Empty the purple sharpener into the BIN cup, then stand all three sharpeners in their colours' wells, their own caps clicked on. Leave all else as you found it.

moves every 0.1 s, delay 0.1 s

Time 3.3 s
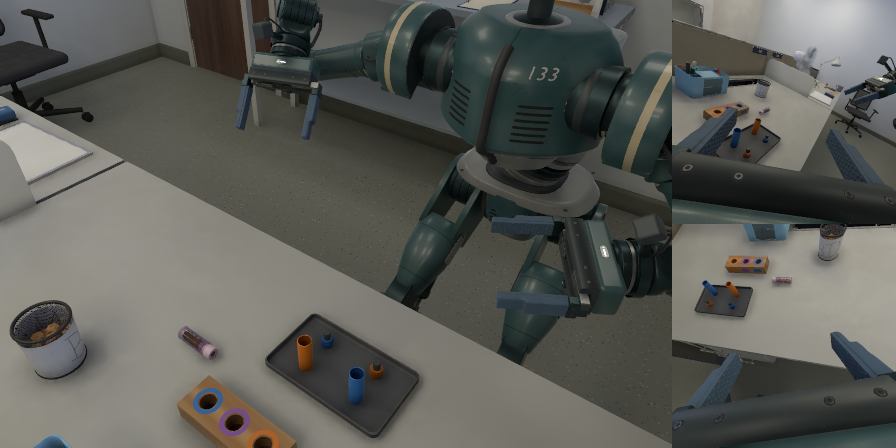C538 R472604447479573435405500530110e476611540 L546605365402508519518488598110e651647384

hold
B501498501
B503493502
B505486504
B507479505
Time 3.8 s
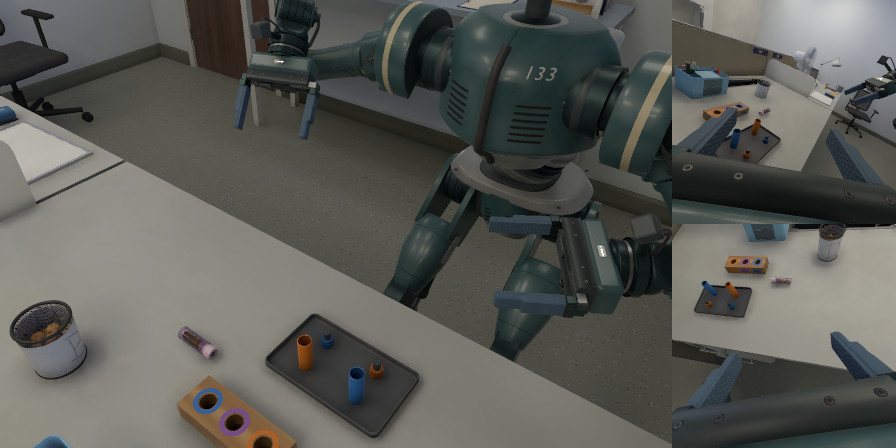C538 R470604447479574435405500530110e474611540 L545605365402508519518488598110e650647384

B510474507
B512470508
B513467510
B512465510
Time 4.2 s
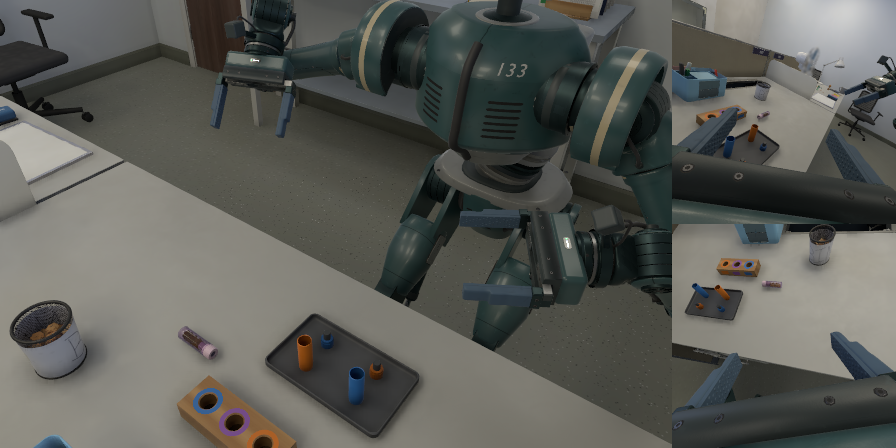C538 R459604449481574435404500528110e462611542 L535605369402508517516488598110e641647389

B512466510
B512468509
B511471508
B509475507
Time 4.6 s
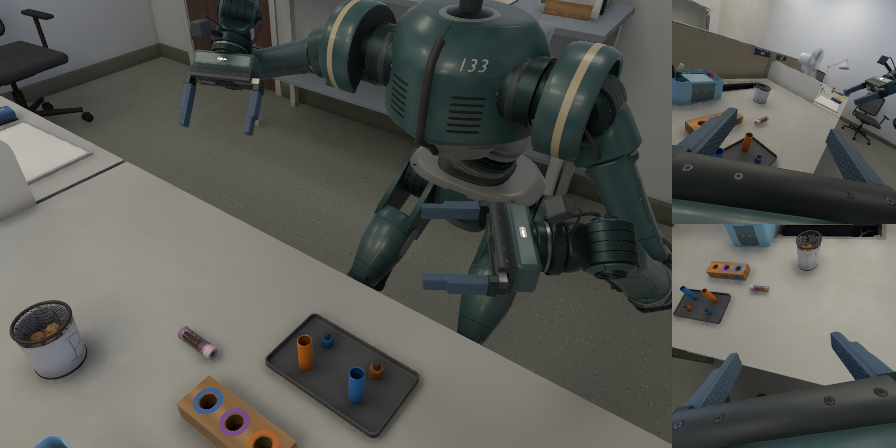C538 R445604451483574434403500525110e446611544 L524605373401508514513488598110e629647397

B507481505
B505488503
hold
hold
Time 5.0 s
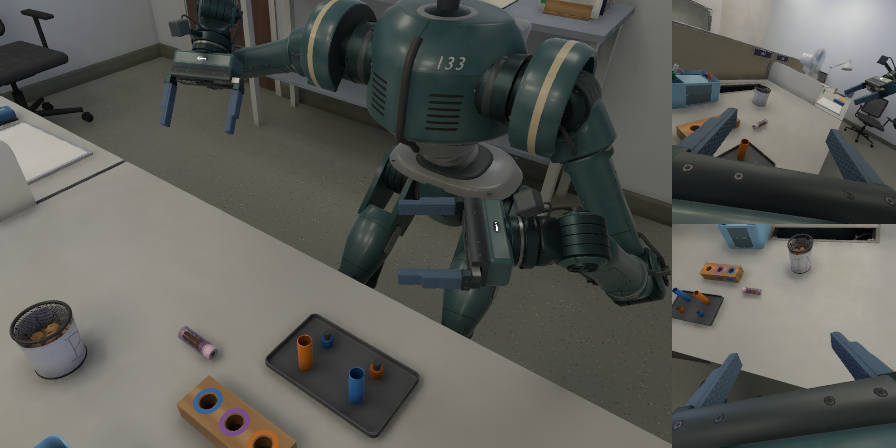C538 R438605451484574434403500524110e436611545 L518605375401508513512488599110e621647400

hold
hold
hold
hold
R501503491498496500500 L494498499504499498500
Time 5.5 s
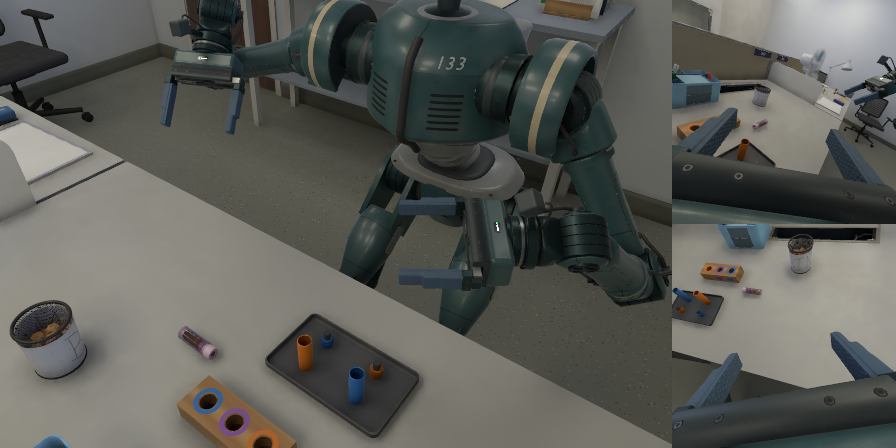C538 R439604451484573434403500524110e436611545 L518605375401508513512488599110e621647400

R501508480496490499500 L486495498510498496500
R502514464493481498500 L473490496518497492500
R503519451491473498497e496515480 L464487495525496489494
R503522444490470498500e494524465 L461489495527495488500
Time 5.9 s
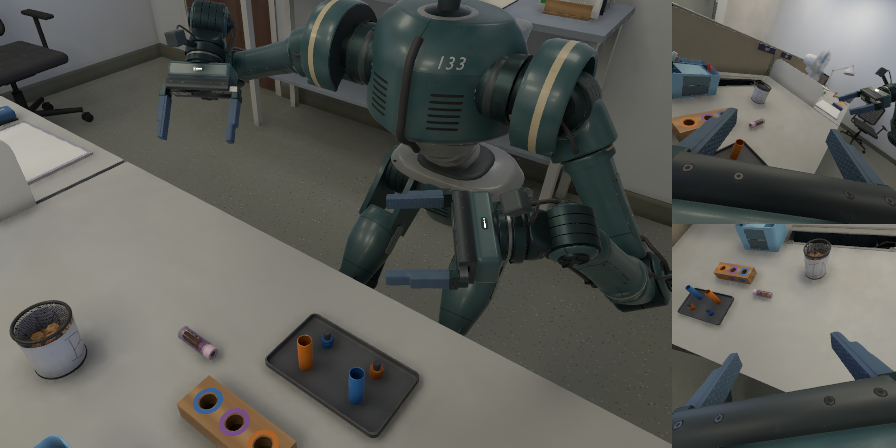C538 R439608443495570429400502509110e436613543 L512603374401512512508473596110e618644393

R504523443490471498489e496532451 L462492496526493488487
R504525444493472499500e498530442 L465495498523492488500
R504526445496474501485e500523437 L468498499521491487486
R504527446498477502500 L470501500519490487500
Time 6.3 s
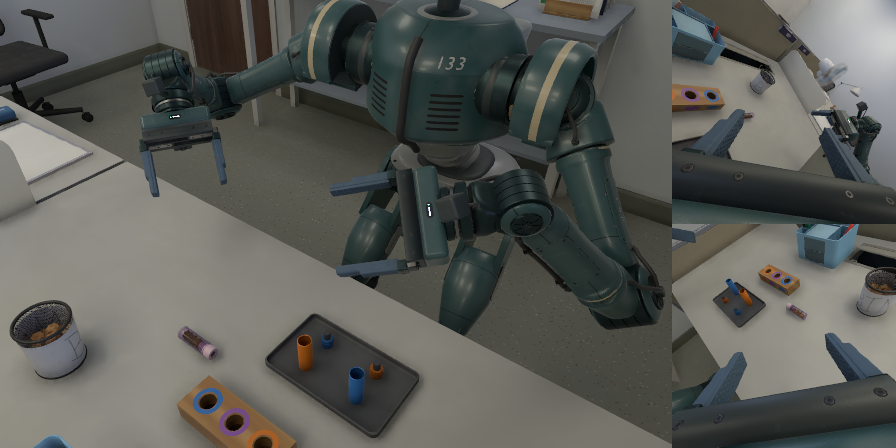C538 R439618420528560425405503468098e434624524 L496600373404527509491441580093e602636378

R504528448500479502478 L471503501518489488482
R503529450502480503500 L473504502517489488500
R502529451503481505477 L474505502516490488482
R501528453504483505500 L475504502515490488500
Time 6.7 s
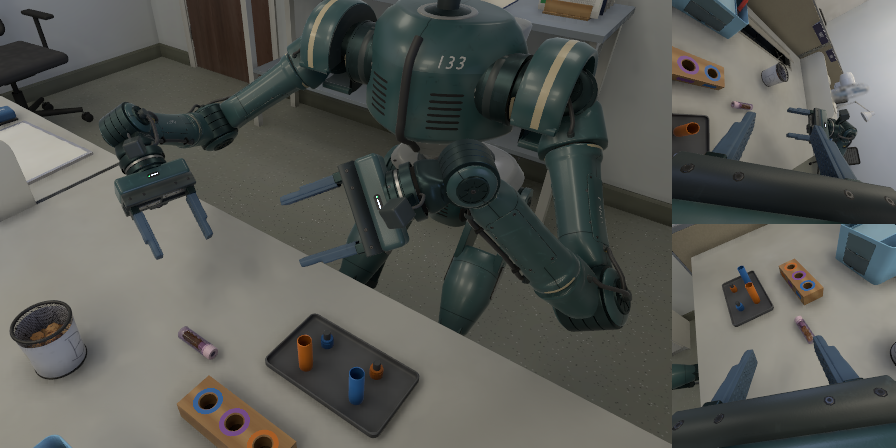C538 R440630398548561437420501439067e434627497 L484601373410543504467426559067e585631373

R501526456504484504488 L477504502514491489492
R502520467503488503500 L483503502511493492500
R502512479502492503500 L490502502507496495500
R500505491 L495501502503498497500
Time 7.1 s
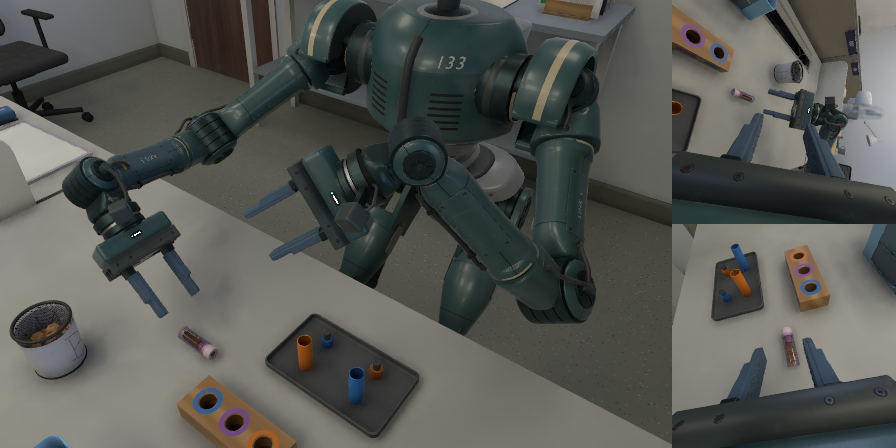C538 R440641380557567453436501423046e438620473 L474603374417556503449423538050e572625372

R500502497
L500500500
hold
hold
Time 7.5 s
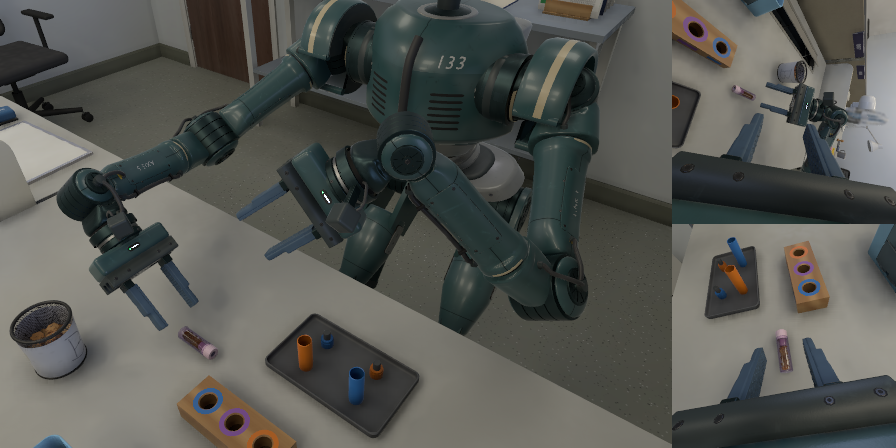C538 R440643378558568455439500421046e439618469 L473603375419559503446424535050e570624372

hold
R498501504
R497503508500502500500
R496504510
R497503509499502500500
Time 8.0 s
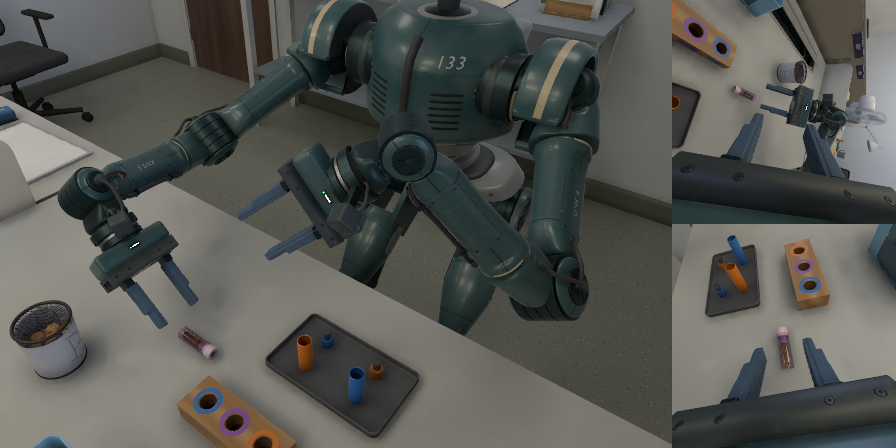C538 R440644379557568455438500422046e439620471 L473603374419558503446424535050e570624372

R498502505
R499501502
hold
hold
R502504498
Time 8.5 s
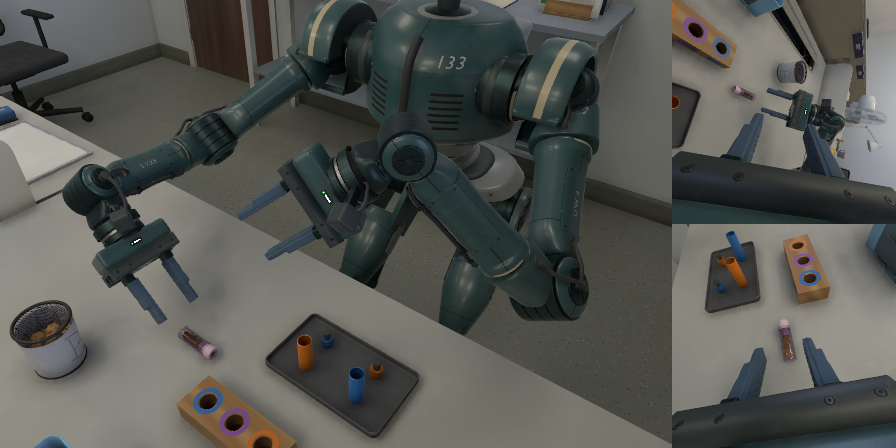C538 R439644382556568453436499423046e438621475 L473603374419558503446424536050e570624372

R504509496
R507516494501500499500
R509521493501500499491
R509521493
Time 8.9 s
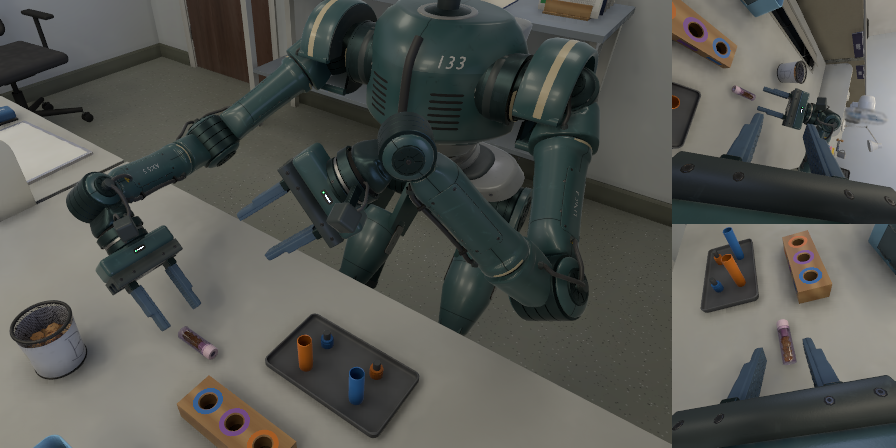C538 R440648380557568453436500423046e439622474 L473603375419558503446424536050e570624372

R507517495500500500491
R504512497
R502508498
hold
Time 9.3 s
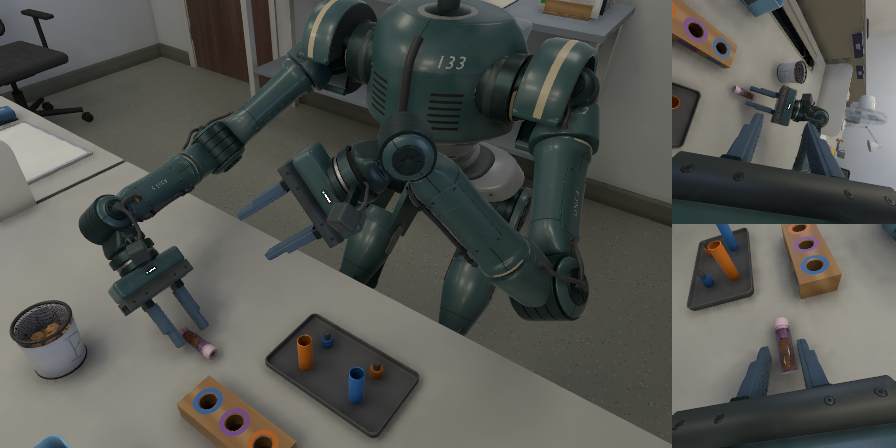C538 R443656378557568454436501423033e442625472 L473603375419558503446424536050e570624372

hold
R500500500500500500467
hold
hold
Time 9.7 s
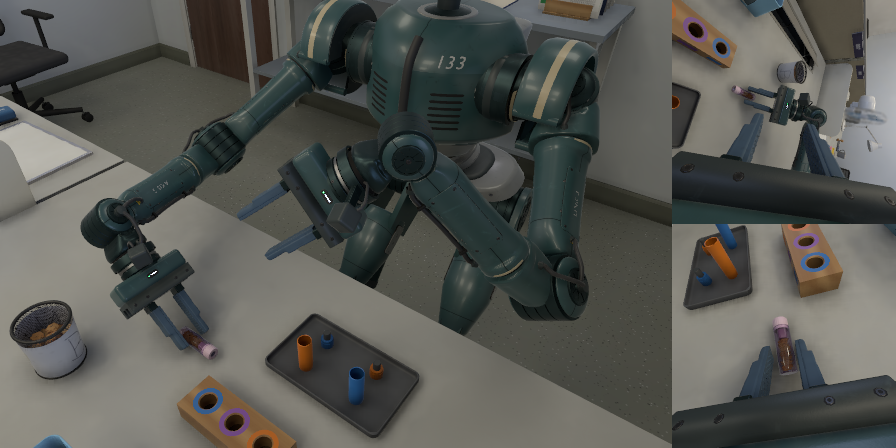C538 R444657378557568454436501423024e442625472 L473603375419558503446424536050e570624372

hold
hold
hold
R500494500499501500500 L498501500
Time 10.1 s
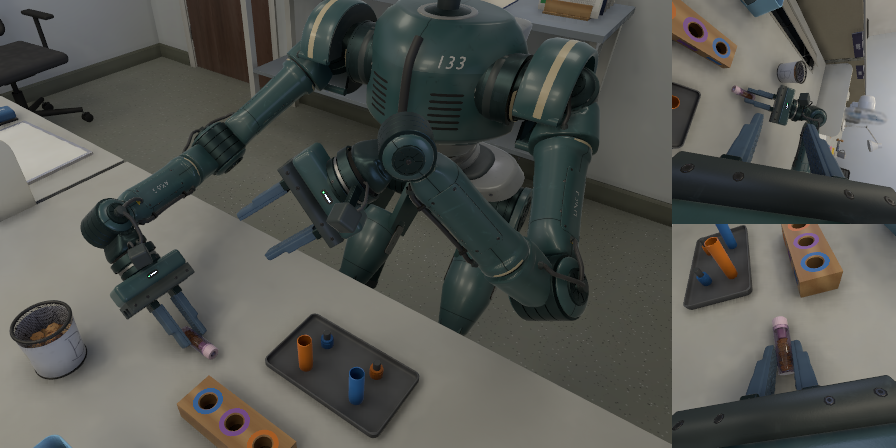C538 R444657378557568454436501423019e442625472 L473603375419558503446424536050e570624372

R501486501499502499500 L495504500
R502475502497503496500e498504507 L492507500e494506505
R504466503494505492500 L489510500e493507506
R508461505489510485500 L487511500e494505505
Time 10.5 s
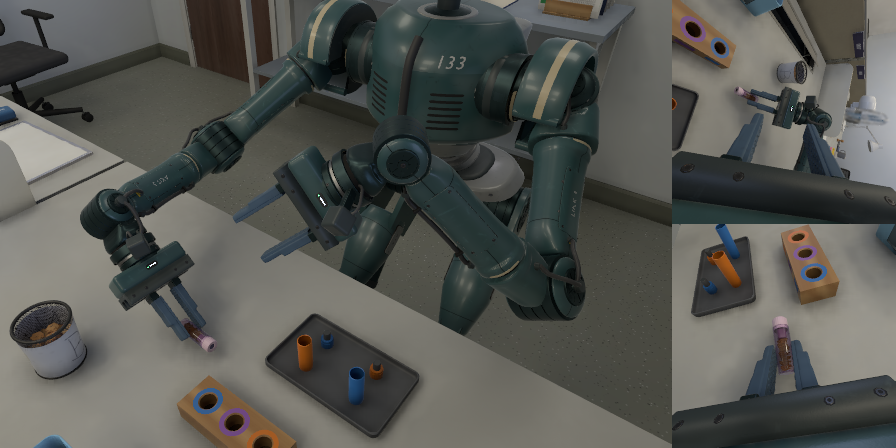C538 R444651378557566450434500425020e441626474 L471604375419558503446424536050e568625373

R511459507485515479500 L486512500
R511459509482518475500 L487512500
R510461510481518474500 L488511500
R508470509485514480500 L491508500500500501500
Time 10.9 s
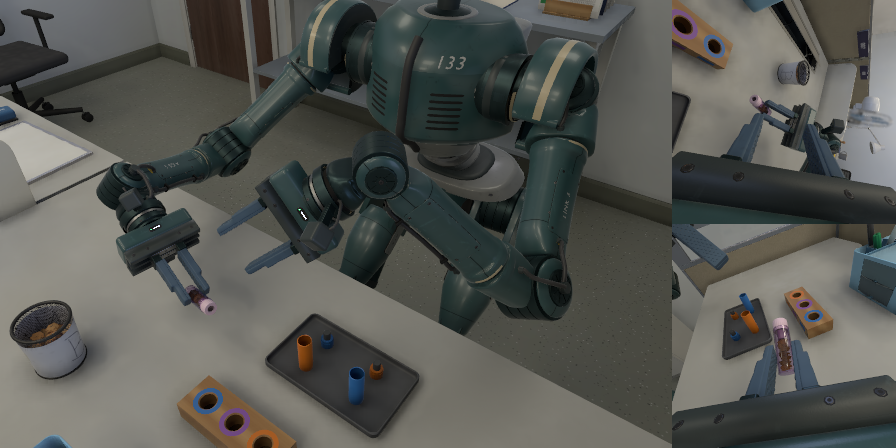C538 R448634381558537428421506439020e443636486 L466609375419559503446424536050e566627375

R504480506490509487500 L494506500
R502490502494504493500
hold
hold
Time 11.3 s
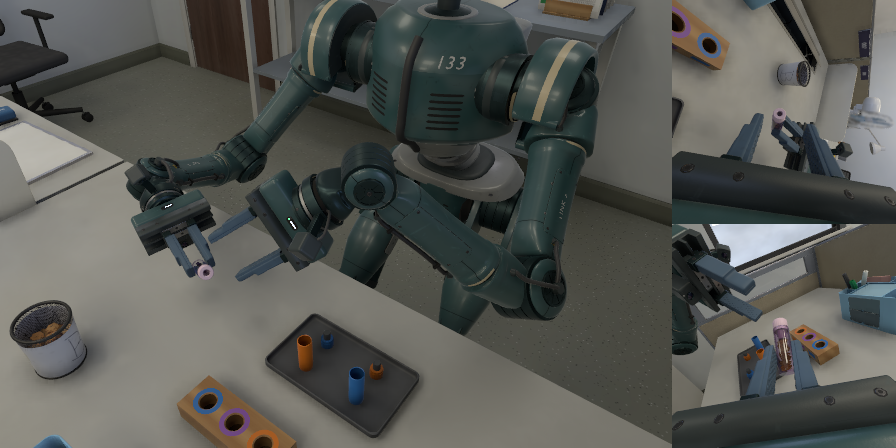C538 R450624383552513416415514449019e449644494 L463612375418558503447423536050e565628376

hold
hold
hold
R501500500
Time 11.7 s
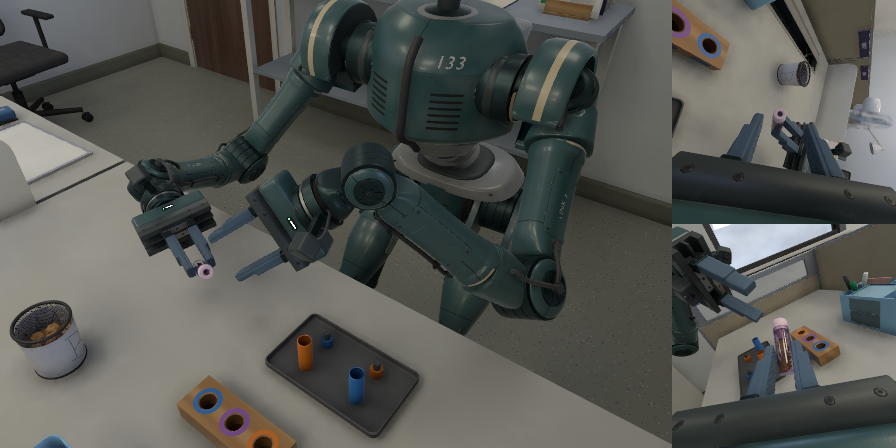C538 R451624383552512416415514449019e449644494 L463612375418558503447423536050e565628376

R501500499
hold
hold
hold
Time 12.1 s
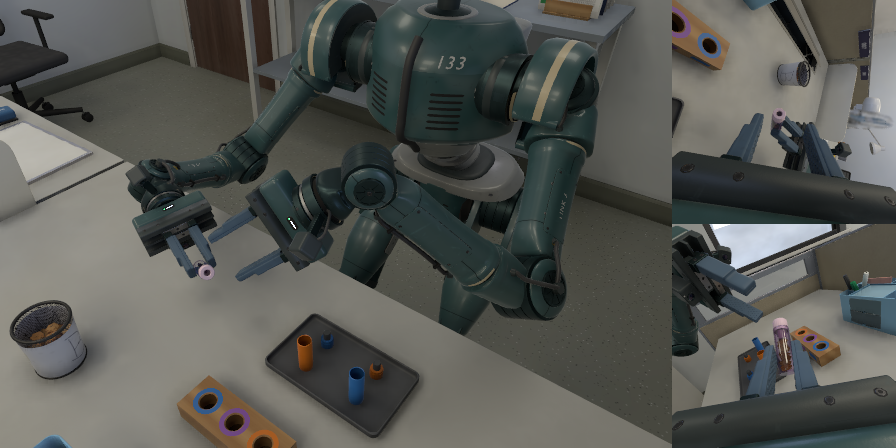C538 R451624383552512416415514449019e449644494 L463612375418558503447423536050e565628376

L495506500502500501493
L489513499503499501483
L484517499502499501500
L482516500501500501494
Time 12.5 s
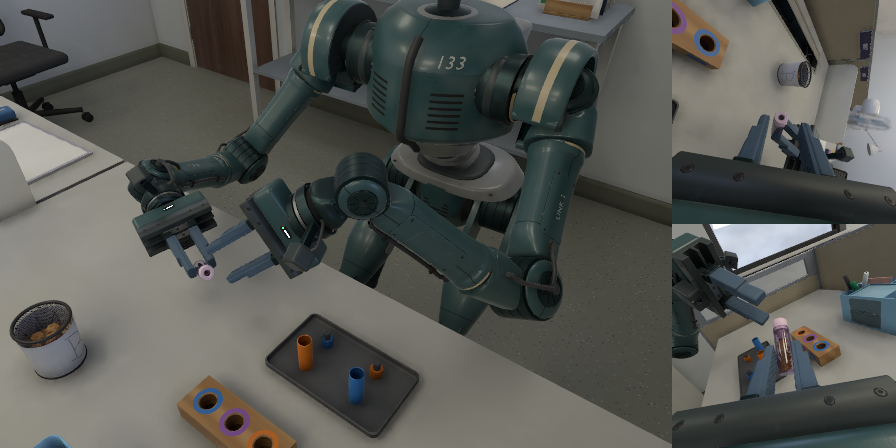C538 R451624383552512416415514449019e449644494 L460615374418557504447422533033e564629377

L484512500501500501500
L489507500
L495503501
L498501500
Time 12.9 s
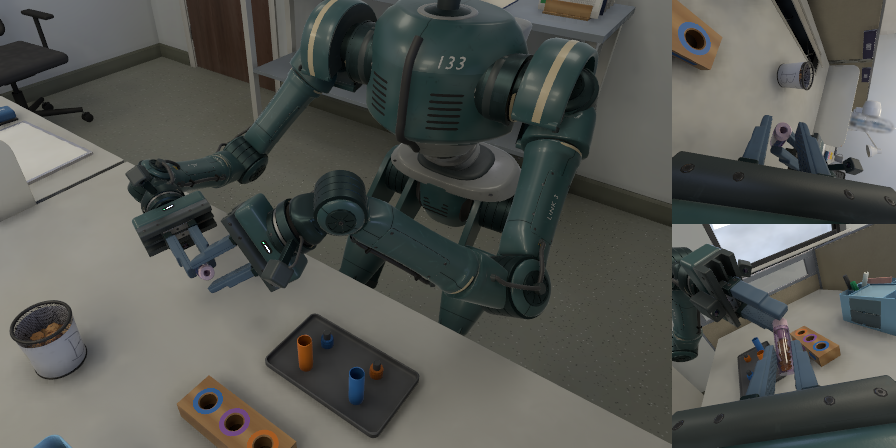C538 R451624383552512416415513449019e449644494 L454620375417556505448421532030e561630379

hold
L500500500500500500470
hold
hold
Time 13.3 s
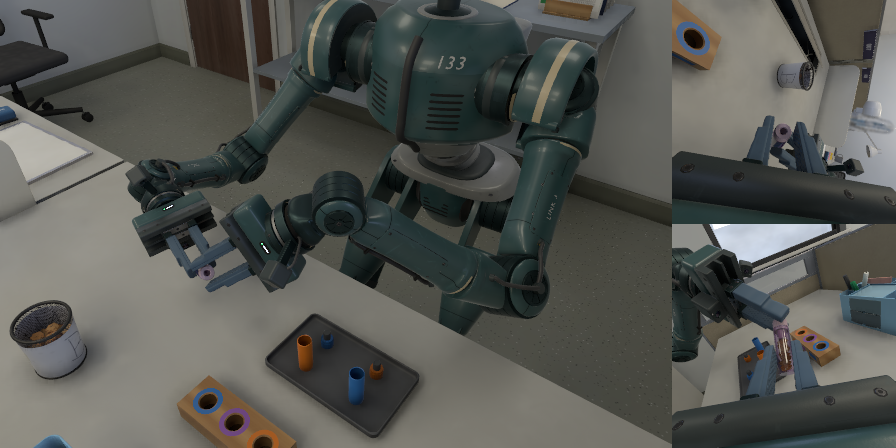C538 R451624383552512416415513449019e449644494 L454620375417556504448421532020e561630379

hold
hold
hold
R499502502 L501499499
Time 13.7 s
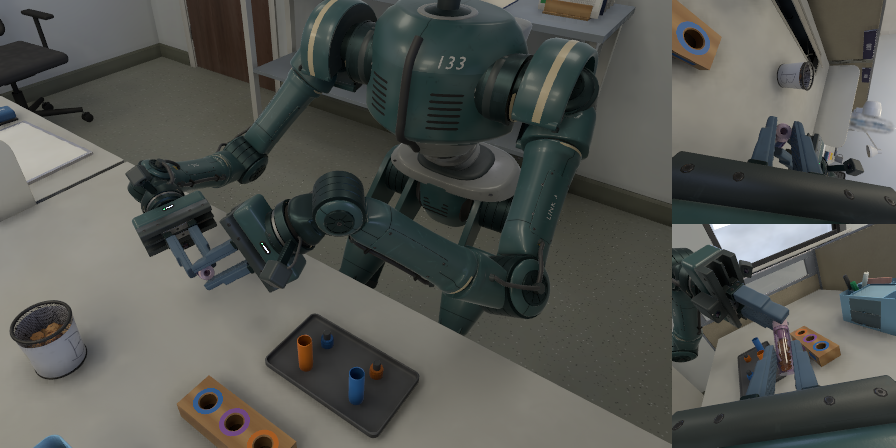C538 R451624383552512416415513449019e449644494 L454620375417556504448421532018e561630379

R498503504 L501498498
R496505507 L502496494
R495508510 L504493491
R493511513 L506491487
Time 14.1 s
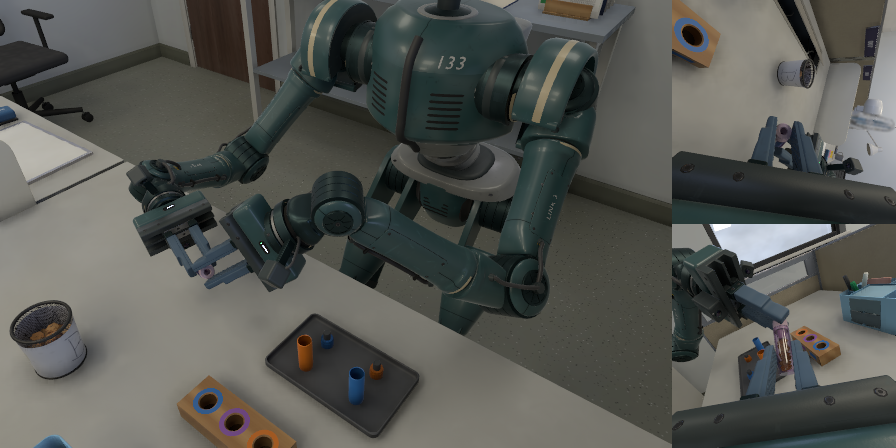C538 R451625384552511415415514449019e450645494 L454620375418557506448421533018e561630379

R492508513501500500500 L506492490
R488506508502503497500 L504495494
R480503503505506494500 L505495495
R463498495510513487500 L508495500
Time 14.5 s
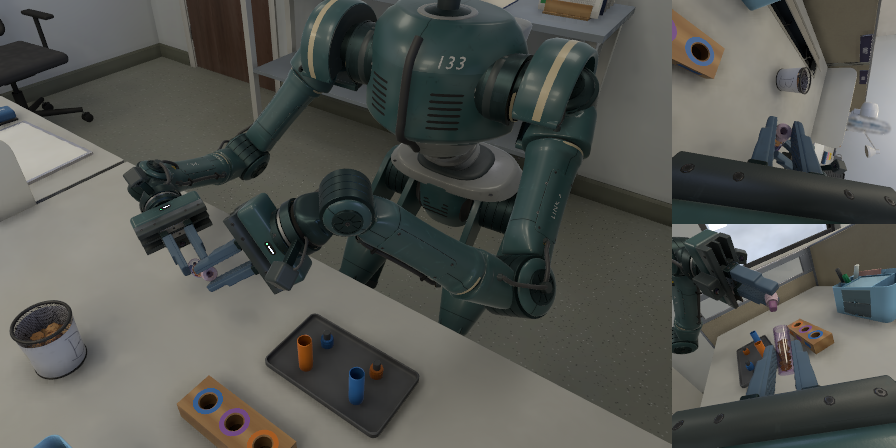C538 R446629389550512414414517452019e450646499 L456617371417556504448421532018e562628378

R447493488514519480500 L511495505
R439494485516523477500e484484491 L511496508
R439497485517524476500e484482488 L511496508
R441502486517523477500e484480486 L508497506
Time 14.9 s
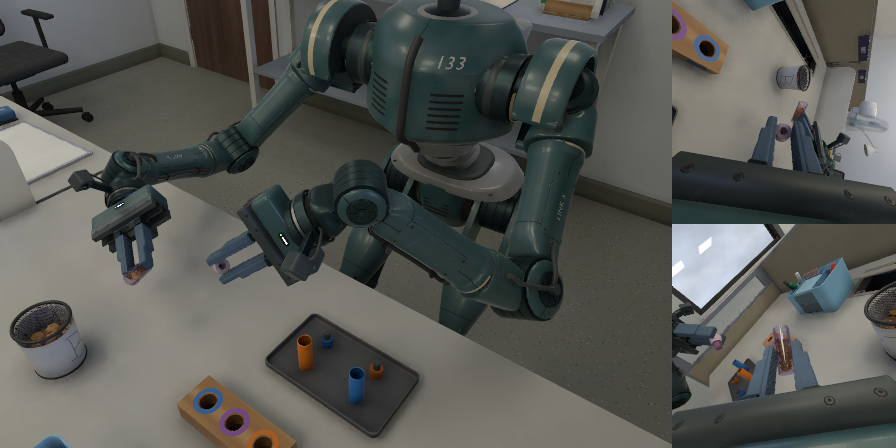C538 R427627385533518407413545478019e444640498 L460615372417556504448421532018e564629377

R445506487516521479500 L505498504
R458506490512517484500
R473504494508511490500 L501500501
R487502497504505495500
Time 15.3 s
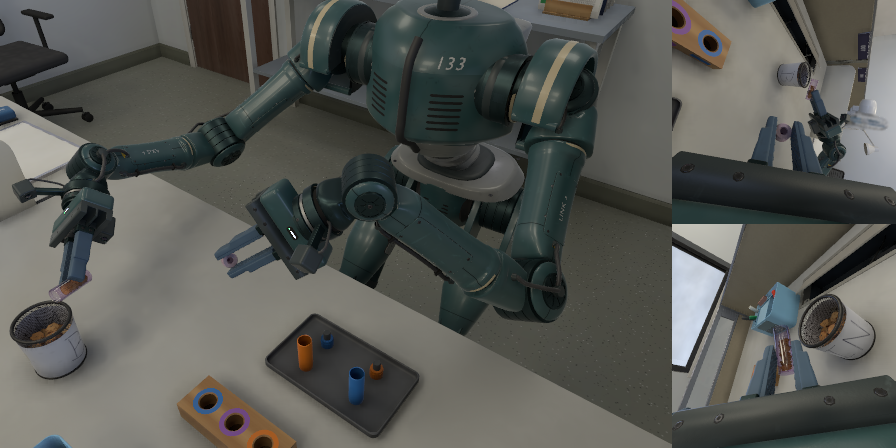C538 R403629380511532406432571516019e438632492 L462614374417556504448421532018e566629376

hold
hold
hold
R499501500502502496500
